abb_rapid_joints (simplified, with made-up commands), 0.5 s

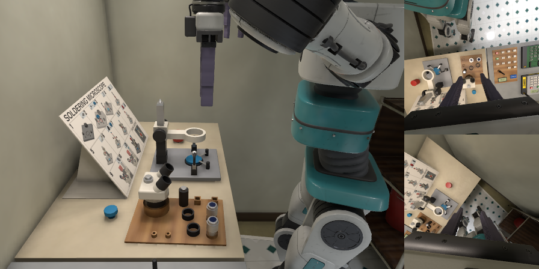R joints 142 51 -114 103 -55 101 91, 390 -260 434, 0 0 -100, -67 -74 0, 53. L joints 123 64 -95 124 -63 102 -98, 330 261 355, -1 0 -100, -34 94 0, 53. Torso joints 396. Base. Camera 164 805 535, 27 -86 -43, -95 -32 3
T_ROB_R: MoveAbsJ [142.5,50.5,-113.7,102.7,-54.9,101.4,91.0], v10, fine, tool0;
T_ROB_R: g_MoveTo 53.1;
T_ROB_L: MoveAbsJ [123.4,63.9,-95.5,124.0,-63.3,102.2,-97.6], v10, fine, tool0;
T_ROB_L: g_MoveTo 53.0;
Set_torso [395.8];
Set_base [0.0,0.0,0.0];

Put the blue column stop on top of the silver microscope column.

T_ROB_L: MoveAbsJ [112.8,62.2,-102.3,115.4,-76.7,93.1,-80.7], v300, fine, tool0;
Set_base [-0.3,0.0,0.0];
